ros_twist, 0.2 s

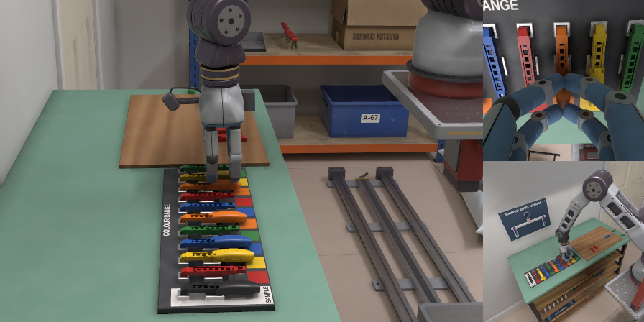R 727 244 45, -4 0 -100, 0 -100 0, 0, tips 19 -6 147, 18 7 147, -18 6 147, -18 -8 147. Base. Camera 797 1325 511, -8 -92 -38, -100 8 2

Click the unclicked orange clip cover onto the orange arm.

twist: {linear: {x: -0.003, y: -0.004, z: -0.076}, angular: {x: 0.00, y: 0.00, z: 0.00}}
gripper: {position: 0.000}
thumb: {thumb_x: -0.005, thumb_y: 0.012, thumb_z: -0.002}
index: {index_x: 0.000, index_y: -0.016, index_z: -0.003}
middle: {middle_x: 0.000, middle_y: -0.023, middle_z: -0.008}
ring: {ring_x: 0.000, ring_y: 0.010, ring_z: 0.001}
cmd_vel: {linear: {x: 0.000, y: 0.000}, angular: {z: 0.00}}
